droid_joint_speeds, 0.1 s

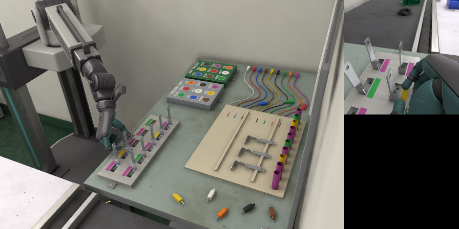R joints 33 77 45 -23 -36 89, 601 -380 832, 60 5 -80, -7 -99 -12, 4, tips 17 31 104, 18 65 105, 7 35 84, -8 31 78, -18 32 70. Torso joints 619. Base. Camera 1146 -1010 1517, -40 71 -57, 89 44 -7

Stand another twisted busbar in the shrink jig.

[0.01, 0.01, -0.005, 0.01, 0.00, -0.01, 0.95, 0.000, 0.000, 0.000, 0.000, 0.000, 0.000, -0.005, 0.003, 0.012, 0.000, 0.000, 0.000, 0.000, 0.000, 0.000, 0.000, 0.000, 0.000, 0.00]
